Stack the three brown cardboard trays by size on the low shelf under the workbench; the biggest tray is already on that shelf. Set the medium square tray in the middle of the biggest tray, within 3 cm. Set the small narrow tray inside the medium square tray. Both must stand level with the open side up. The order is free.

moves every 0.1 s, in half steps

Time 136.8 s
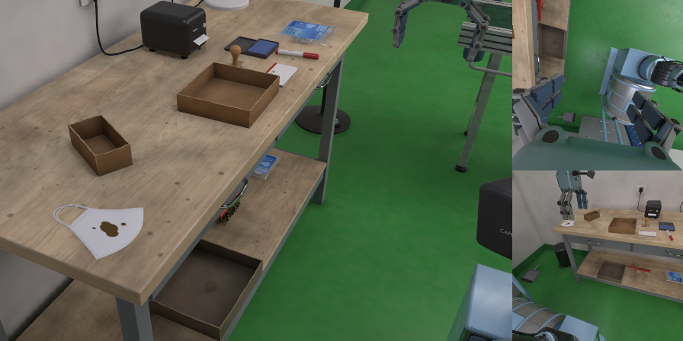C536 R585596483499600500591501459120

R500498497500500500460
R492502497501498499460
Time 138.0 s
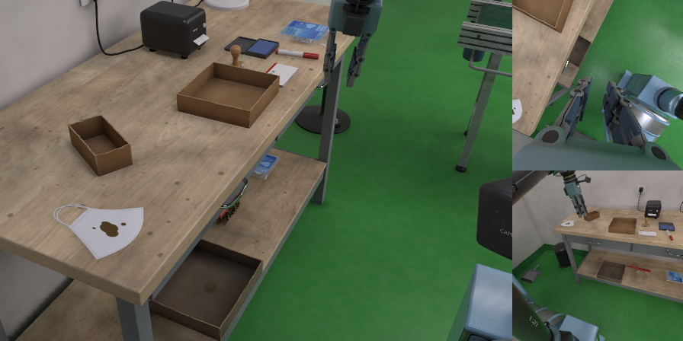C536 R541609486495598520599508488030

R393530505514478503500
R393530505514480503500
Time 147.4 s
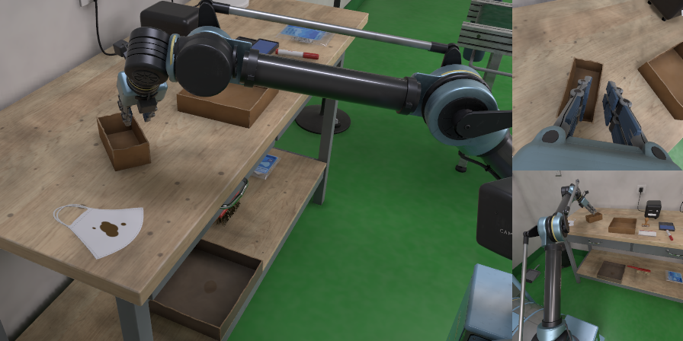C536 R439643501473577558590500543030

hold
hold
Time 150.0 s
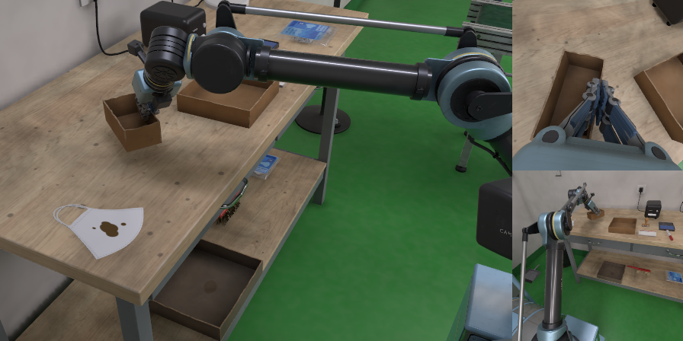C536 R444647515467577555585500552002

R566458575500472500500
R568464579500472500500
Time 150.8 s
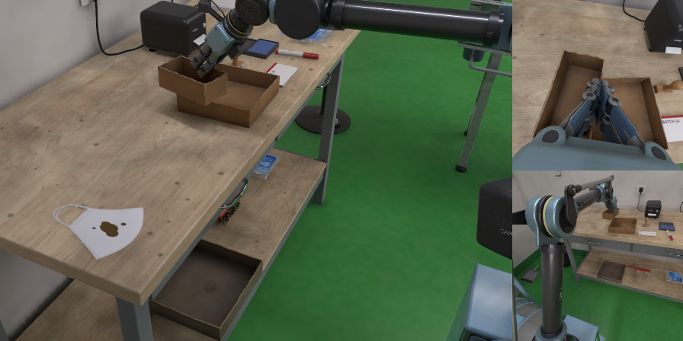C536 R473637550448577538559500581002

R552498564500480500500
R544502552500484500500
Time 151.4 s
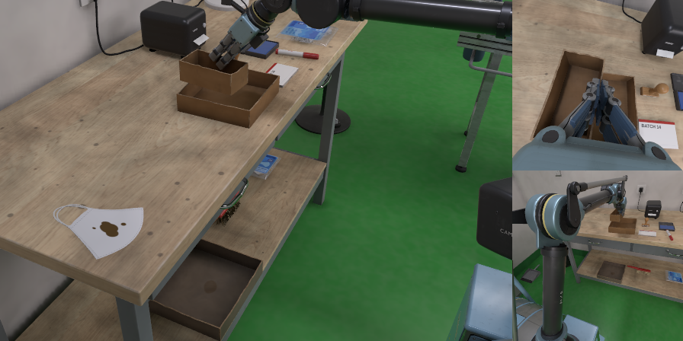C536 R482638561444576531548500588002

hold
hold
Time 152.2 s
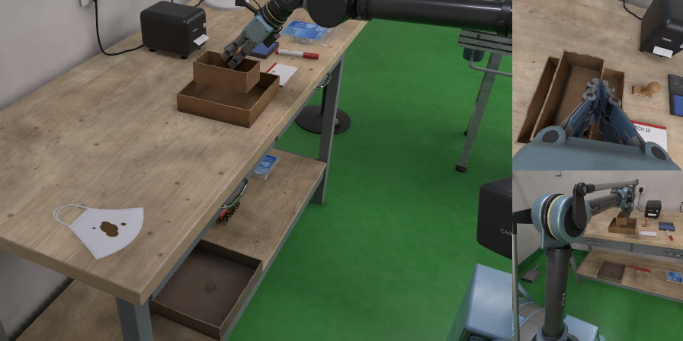C536 R489643572441577525539500592002

R511554517
R504556504501498499500
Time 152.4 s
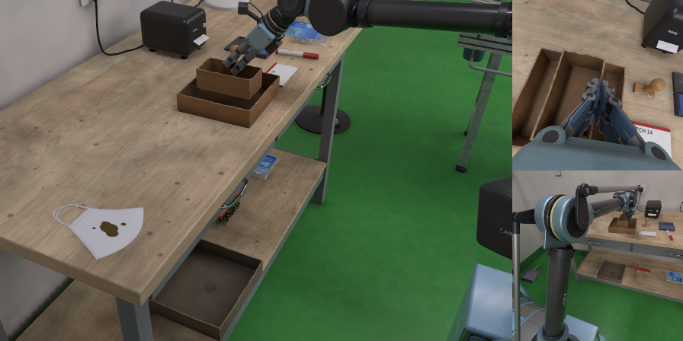C536 R490649574440577524538500592002

R499548499
R499538499
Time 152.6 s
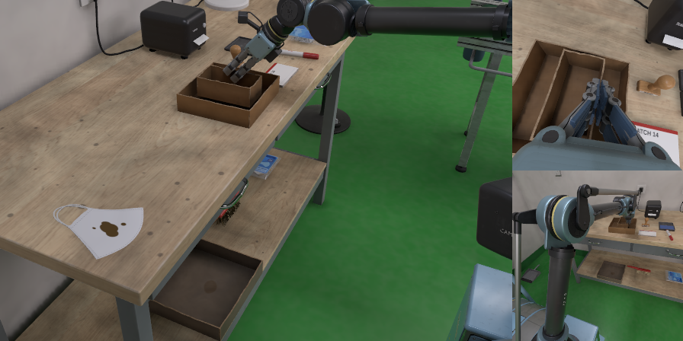C536 R490654574441577524538500593002

R499524499
R500516497500500500510
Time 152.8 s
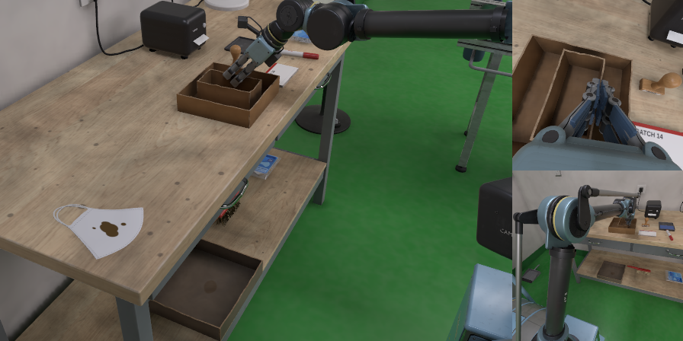C536 R490657574441577524538500593002

R500506497500500500508
hold
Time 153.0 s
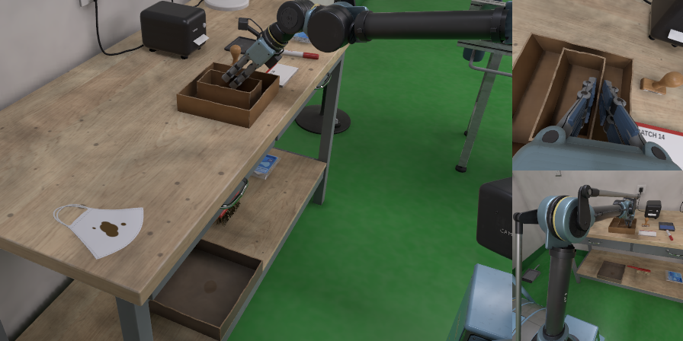C536 R490657574440576524538500593014

hold
hold
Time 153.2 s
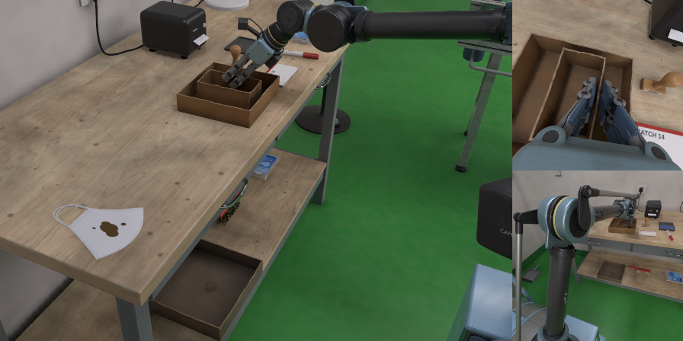C536 R490657574440577524538500593014

R499488499
R499474499
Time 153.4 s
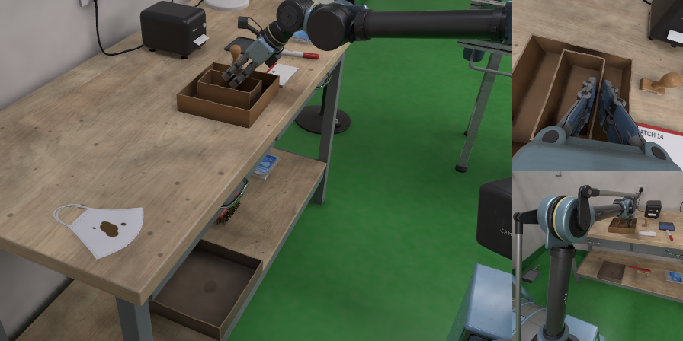C536 R490656574441577524538500593014

R500452497
R501438499499500499516
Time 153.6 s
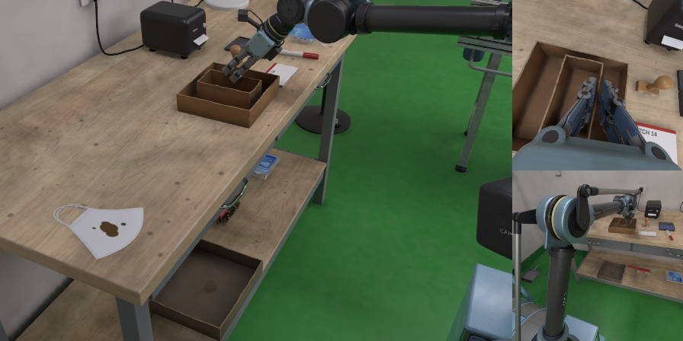C536 R490650574441577524538500593014

R507438504497500494500
R517454511497500489500
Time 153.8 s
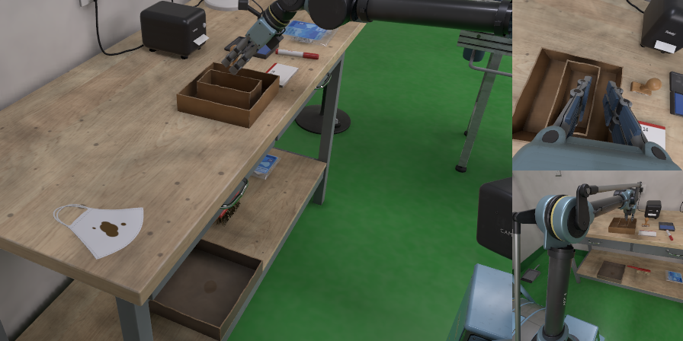C536 R492644575443579523538500593030

R530476521493500482500
R541494527490500476500
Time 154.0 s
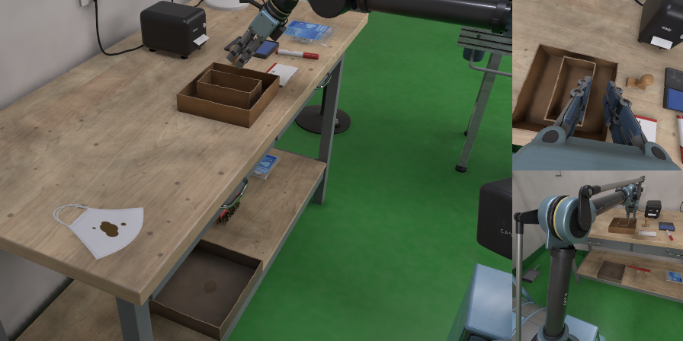C536 R495643577449584521537500593030

R545504531490500473500
R545506528490500473500
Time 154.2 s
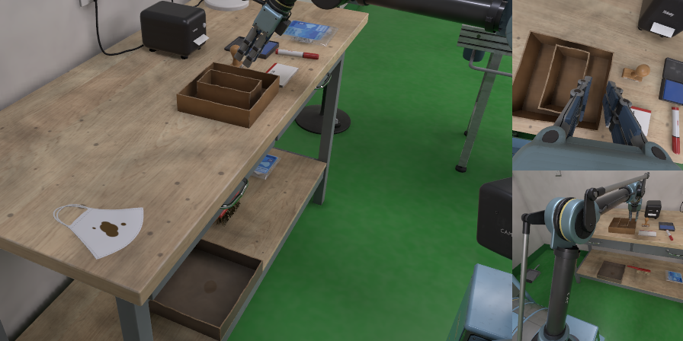C536 R500643581457589518537500593030

R535506524492502477500
R527504518493502482500
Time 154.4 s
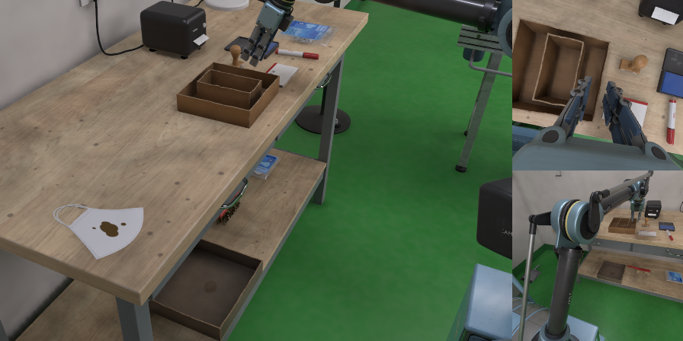C536 R504644583464592515538500593030

R518502513496500487500
R513500507497500492500
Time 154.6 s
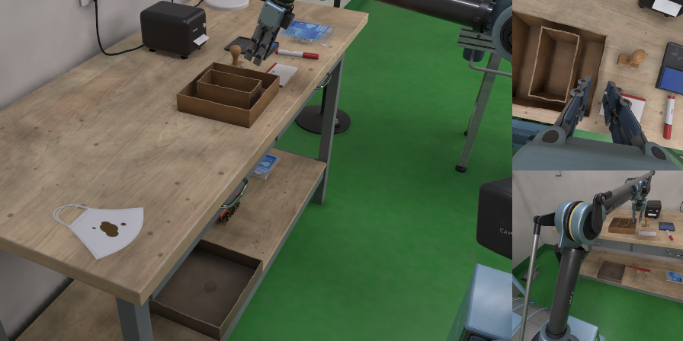C536 R506644584468594513538500593030

R504500501
hold
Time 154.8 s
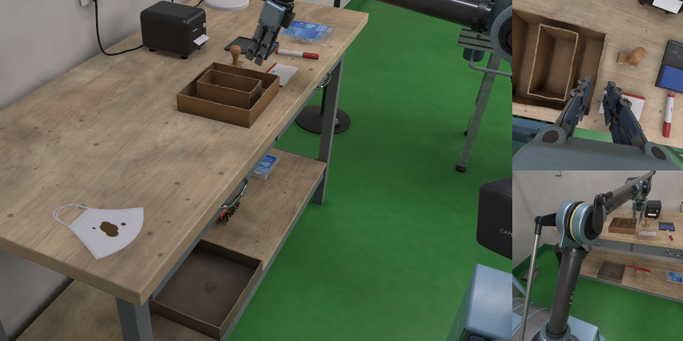C536 R506644585469594513538500593030

hold
hold
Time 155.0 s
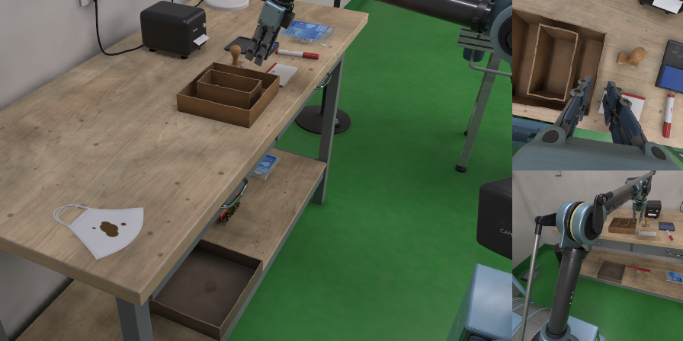C536 R506644585469594513538500593030

R499510499
R496526499
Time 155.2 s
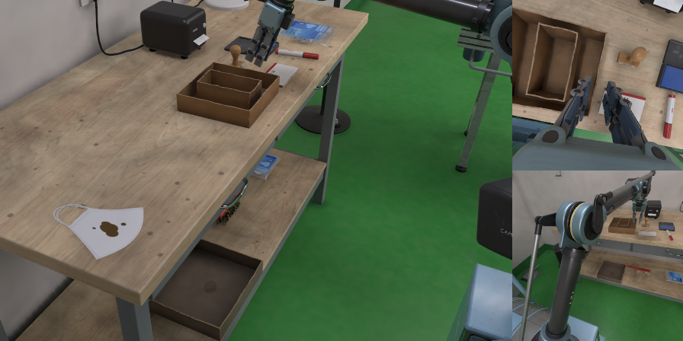C536 R506646585469594513538500593030

R494544500500498500500
R493556501
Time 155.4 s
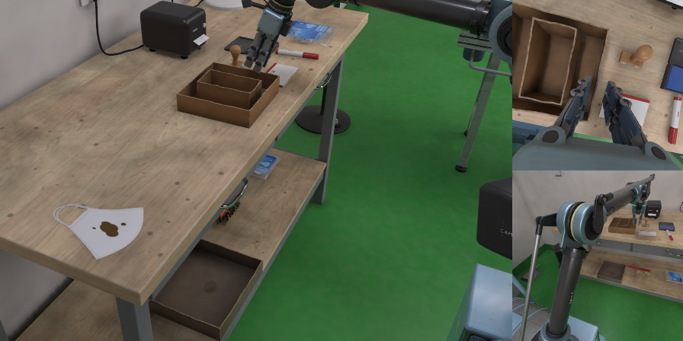C536 R505651585469594513537500593030

R493556501
R494546500
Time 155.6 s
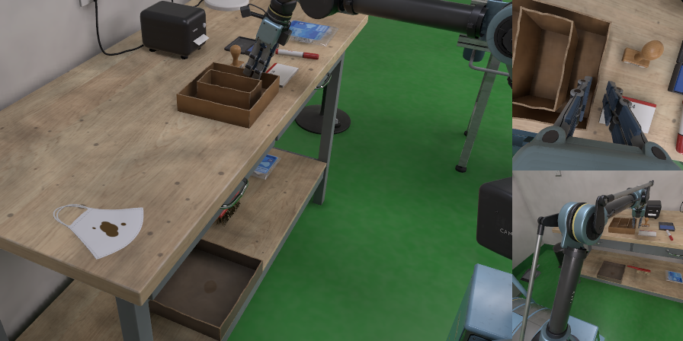C536 R505657585469594513537500593030

R496532499
R497518500
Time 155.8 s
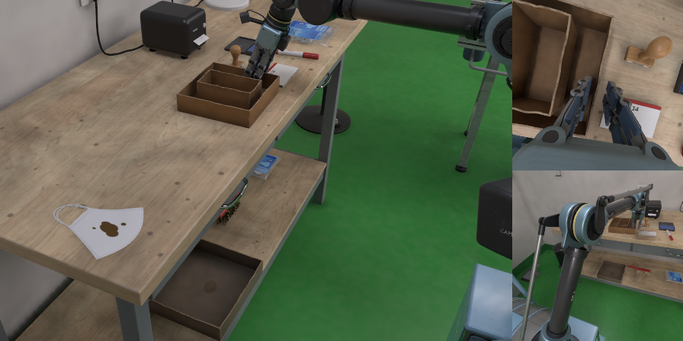C536 R504660586469594513537500593030

R499508499
hold
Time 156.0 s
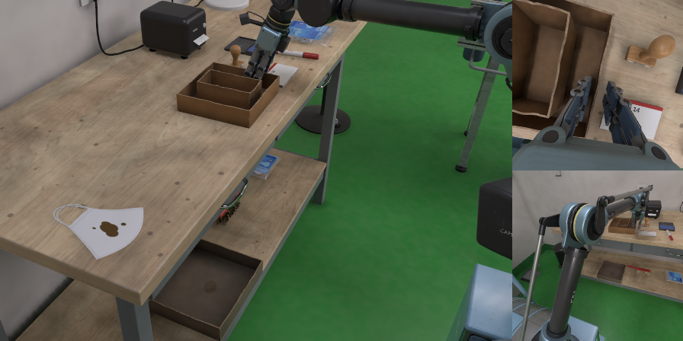C536 R504661586469594513537500593030

hold
R497498497500500500470
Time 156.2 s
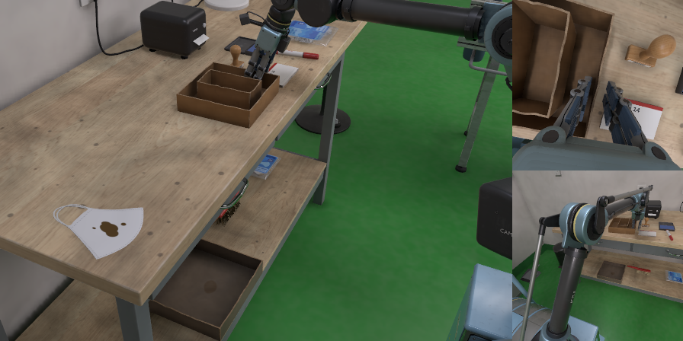C536 R505661586469594513537500593030

hold
R499498499
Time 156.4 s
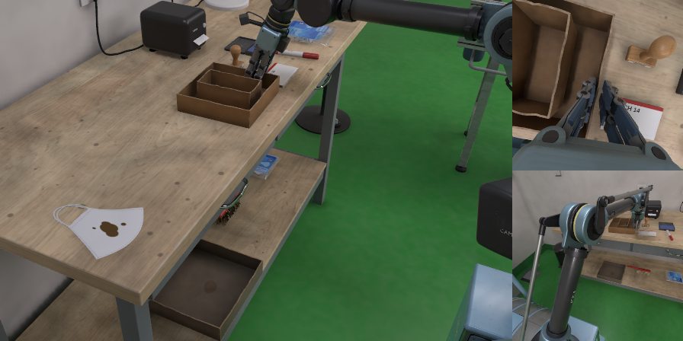C536 R504661586469594513537500593004

hold
hold
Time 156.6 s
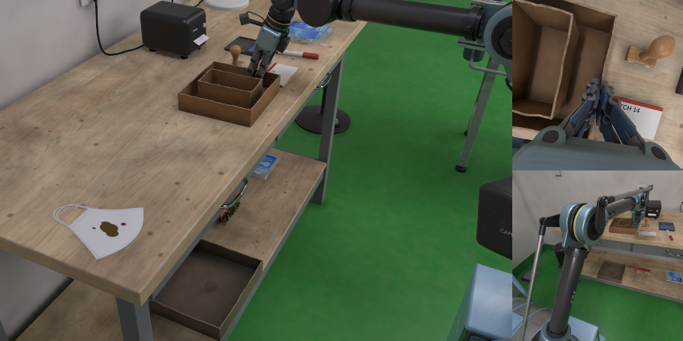C536 R504661586469594513537500593002

hold
R500496497
R500488497
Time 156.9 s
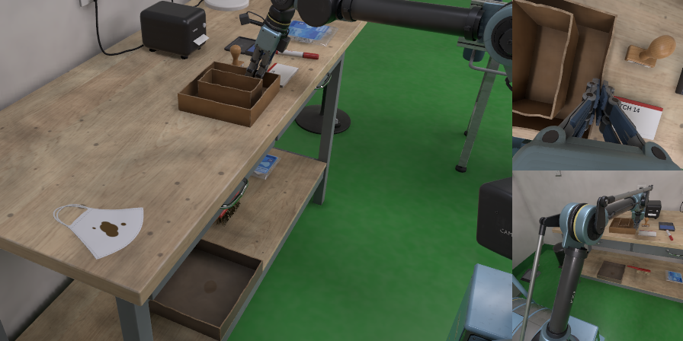C536 R504661586469594513537500593002

R499478499
R499466499
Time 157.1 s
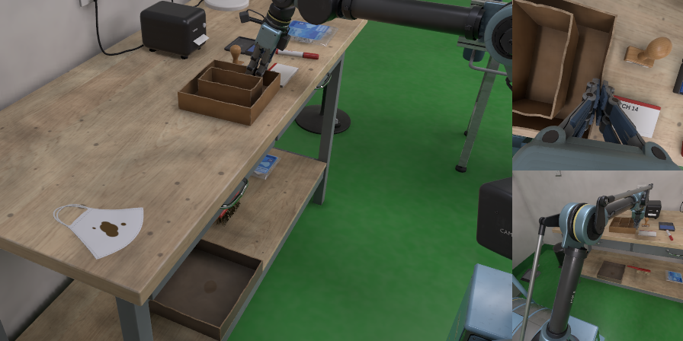C536 R504659586469594513537500593002

R499458499
R500464497499500501500
